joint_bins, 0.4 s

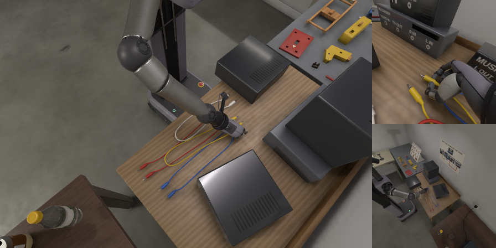R joints 92 58 44 89 26 -4 -72, 534 -207 790, 1 52 -86, 100 0 2, 1, tips 14 28 90, 15 47 92, 5 36 55, -9 35 49. Torso joints 776. Base. Camera 602 -579 1560, -28 29 -92, 74 67 -2

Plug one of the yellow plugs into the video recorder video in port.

152 149 132 159 144 149 153 0 128 128 128 128 128 128 128 128 128 128 128 128 128 128 128 128
